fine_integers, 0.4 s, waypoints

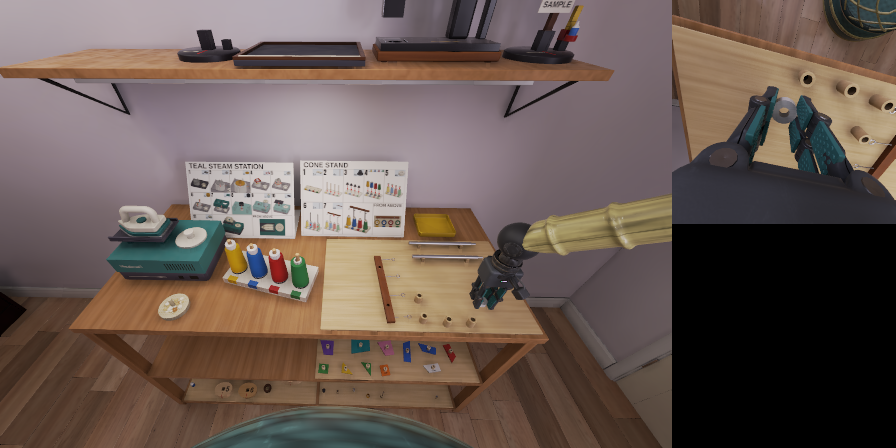R 581 -393 88, -1 0 -100, 1 100 0, 27. Base. Camera 134 4 742, 75 5 -66, 6 -100 0
58058,-39259,8768,-226,-31281,61,2665,0,0,0

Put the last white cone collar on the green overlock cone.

60464,-25258,12361,-228,-31295,-74,1673,-6,6,-1
